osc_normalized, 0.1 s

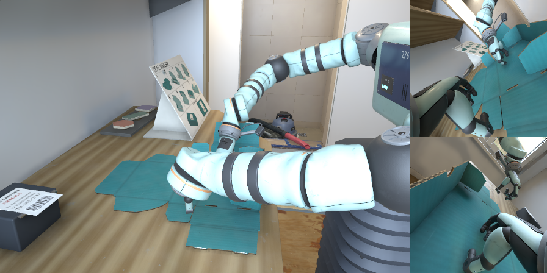R 480 -10 1, 1 1 -100, 37 93 1, 26, tips 14 13 91, 13 66 91, 5 36 62. L 556 180 47, 11 -28 -95, -37 88 -31, 25, tips 13 -13 91, 13 -66 91, 5 -36 63. Base. Camera 446 764 416, 11 -93 -35, -99 -12 0

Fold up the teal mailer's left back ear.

[0.000, 0.000, 0.000, 0.000, 0.000, 0.000, 0.31, 0.000, 0.000, 0.000, 0.000, 0.000, 0.000, 0.000, 0.000, 0.000, 0.042, 0.023, -0.060, 0.000, 0.000, 0.027, 0.38, 0.000, 0.000, 0.000, 0.000, 0.000, 0.000, 0.000, 0.000, 0.000, 0.000, 0.000, 0.000]
